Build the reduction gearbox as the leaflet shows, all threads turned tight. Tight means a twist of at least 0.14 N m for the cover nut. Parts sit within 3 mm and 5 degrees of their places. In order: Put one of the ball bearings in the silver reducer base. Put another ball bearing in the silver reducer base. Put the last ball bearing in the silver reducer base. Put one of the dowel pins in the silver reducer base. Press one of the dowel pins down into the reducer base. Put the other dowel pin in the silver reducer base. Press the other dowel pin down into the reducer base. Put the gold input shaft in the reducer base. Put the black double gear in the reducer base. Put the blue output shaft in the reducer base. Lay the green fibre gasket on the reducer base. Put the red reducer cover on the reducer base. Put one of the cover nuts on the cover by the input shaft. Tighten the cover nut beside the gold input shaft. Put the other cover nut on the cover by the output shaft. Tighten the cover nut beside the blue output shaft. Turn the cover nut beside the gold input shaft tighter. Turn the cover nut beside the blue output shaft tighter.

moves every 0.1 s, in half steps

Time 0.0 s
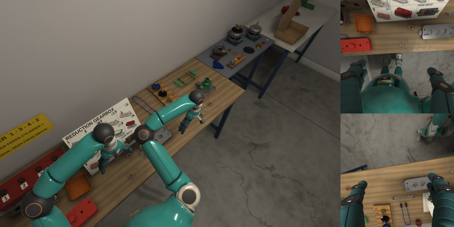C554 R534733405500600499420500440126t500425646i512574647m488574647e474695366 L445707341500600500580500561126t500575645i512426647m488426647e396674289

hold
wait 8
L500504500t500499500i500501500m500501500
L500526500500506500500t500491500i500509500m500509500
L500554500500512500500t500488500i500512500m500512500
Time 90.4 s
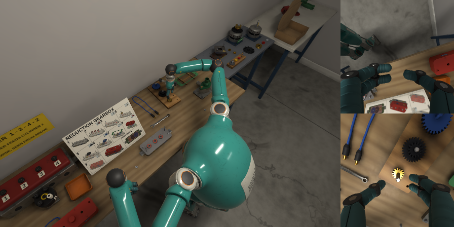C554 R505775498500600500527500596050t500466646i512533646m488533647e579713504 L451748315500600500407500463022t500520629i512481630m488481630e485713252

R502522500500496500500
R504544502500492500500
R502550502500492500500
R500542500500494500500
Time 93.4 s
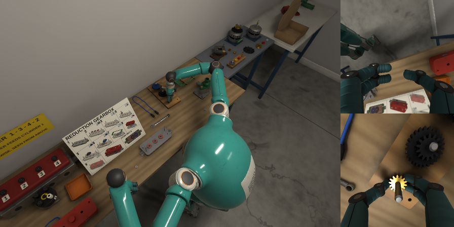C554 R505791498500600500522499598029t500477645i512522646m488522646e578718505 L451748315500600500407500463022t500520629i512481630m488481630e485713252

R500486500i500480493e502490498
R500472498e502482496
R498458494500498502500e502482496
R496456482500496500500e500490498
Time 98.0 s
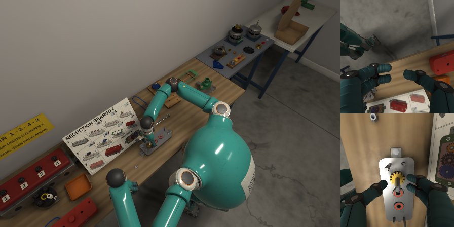C554 R471782401499600501431498572042t500470645i512529647m488529647e508717466 L451748315500600500407500463022t500520629i512481630m488481630e485713252

R504430520500504500500t500483500i500518500m500518500
R509442552500512500500t500483500i500517500m500517500
R514464586500520500500
R518480604500526498500
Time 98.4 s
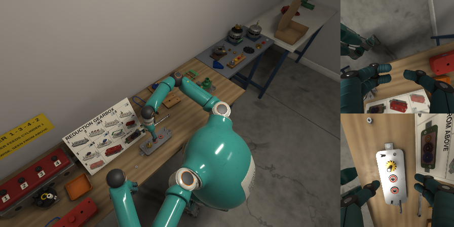C554 R473770412499600501437498578076t500453645i512546647m488546647e515711474 L451748315500600500407500463022t500520629i512481630m488481630e485713252

R518488608500530498500e567490569
R518490606500532500500
R518492602500534500500
R518494598500536498500
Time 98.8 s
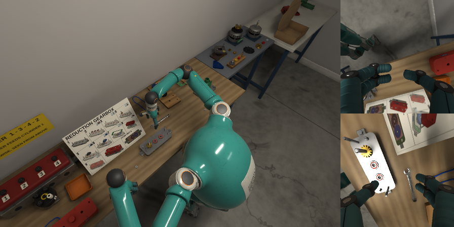C554 R477768432499600501455499589079t500451645i512547647m488547647e530710488 L451748315500600500407500463022t500520629i512481630m488481630e485713252

R516494596500538498500
R514494592500538500500
R514496590502538500500
R516496590502536500500e558492525
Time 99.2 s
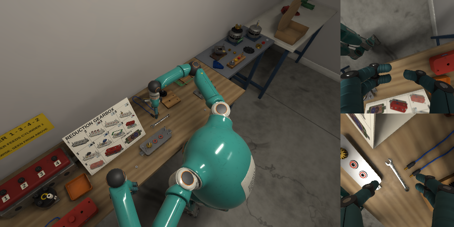C554 R481766454500600501484499599079t500451645i512548647m488547647e543711496 L451748315500600500407500463022t500520629i512481630m488481630e485713252

R516498590500536500500
R514496590500538500500
R516498592500538500500
R516500596500538500500
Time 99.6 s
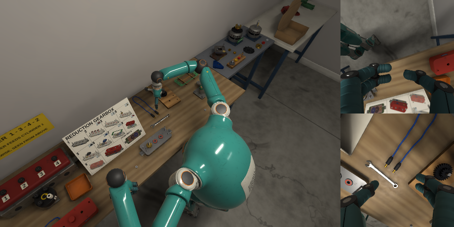C554 R484766474500600501512499599079t500451645i512548647m488547647e554710500 L451748315500600500407500463022t500520629i512481630m488481630e485713252

R516500600500536500500
R518502604500536500500
R518504606500534500500
R518506606500530500500e528502505
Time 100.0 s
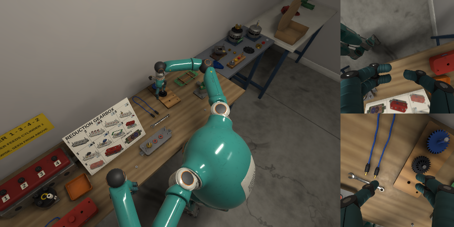C554 R488766496500600500538500592079t500451645i512548647m488547647e563712503 L451748315500600500407500463022t500520629i512481630m488481630e485713252

R518510602500524500500e520500504
R514520582502518500500
R509530558502512500500
R505534530502506500500
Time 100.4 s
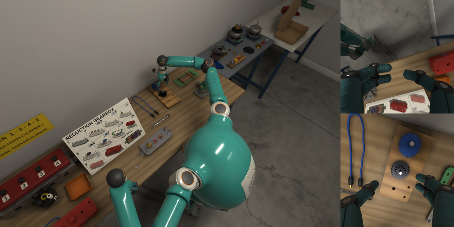C554 R491770513500600500551500586079t500451645i512548647m488547647e565713504 L451748315500600500407500463022t500520629i512481630m488481630e485713252

R502530510
R500518500
hold
hold
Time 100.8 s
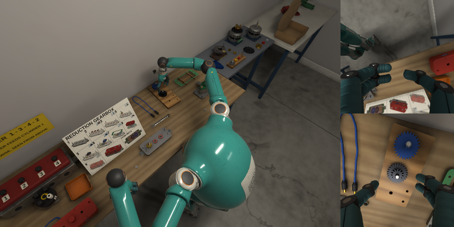C554 R492774515500600501552499586079t500451645i512548647m488547647e566715504 L451748315500600500407500463022t500520629i512481630m488481630e485713252

R500522498498508500500
R500544498498516500500
R500550500500514500500
R500542500500510500500
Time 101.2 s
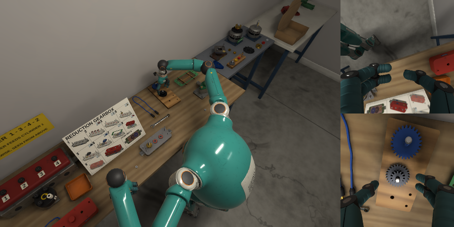C554 R492780515501600500558500582079t500451645i512548647m488547647e566717504 L451748315500600500407500463022t500520629i512481630m488481630e485713252

R500536500500506500500
R500532500
R500530500
R500528500
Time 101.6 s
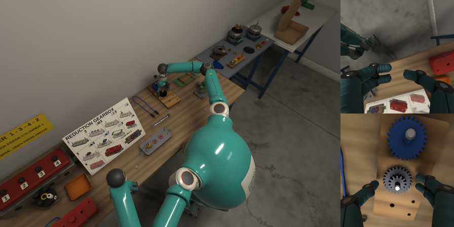C554 R492789515500600500560500580079t500451645i512548647m488547647e565720505 L451748315500600500407500463022t500520629i512481630m488481630e485713252

R500516500
hold
hold
Rt500505500i500496500m500496500
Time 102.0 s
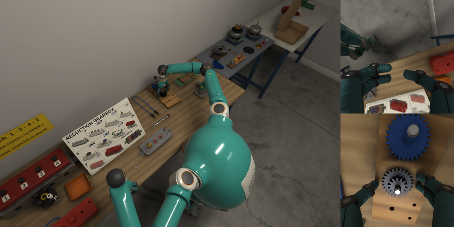C554 R492791515500600500560499580080t500451645i512548647m488548646e565721505 L451748315500600500407500463022t500520629i512481630m488481630e485713252

Rt500506500i500495500m500495500
Ri500495500m500495500
Rt500503500i500495500m500495500
Rt500504500i500495500m500495500
